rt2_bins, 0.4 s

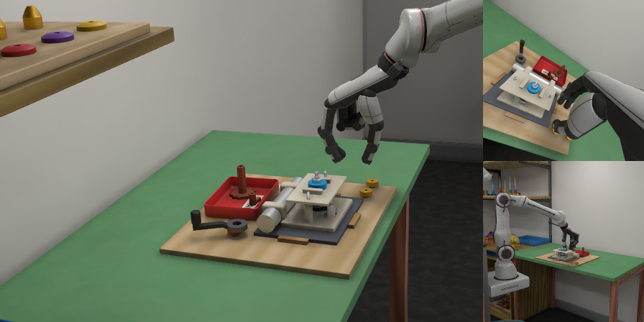R 556 -105 125, 0 2 -100, 100 8 0, 41, tips 21 34 177, 34 96 178, 9 95 178, -14 57 94, -31 55 85. Base. Camera -66 1254 659, 52 -78 -34, -84 -53 -6

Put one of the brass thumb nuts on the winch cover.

0 119 97 88 128 127 118 191 128 129 128 128 126 128 128 126 128 128 128 127 129 128 128 128 128 128
